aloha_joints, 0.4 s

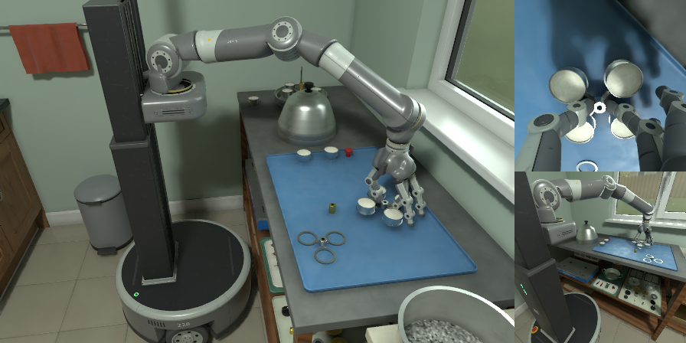R joints 19 75 -39 50 20 77 -17, 669 -415 824, 0 0 -100, 57 -82 0, 15, tips 0 -21 175, 30 96 176, 0 17 177, -30 96 176. Torso joints 782. Base. Camera 178 -1257 1508, 11 84 -54, 99 -14 -2
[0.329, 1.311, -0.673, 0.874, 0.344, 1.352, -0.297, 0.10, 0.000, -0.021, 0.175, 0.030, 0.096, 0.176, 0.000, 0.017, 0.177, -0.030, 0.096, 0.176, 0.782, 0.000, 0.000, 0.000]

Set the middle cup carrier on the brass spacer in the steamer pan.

[0.243, 1.216, -0.717, 1.015, 0.367, 1.349, -0.319, 0.00, 0.000, -0.002, 0.167, 0.030, 0.095, 0.176, 0.000, -0.013, 0.162, -0.030, 0.095, 0.176, 0.783, 0.000, 0.000, 0.000]
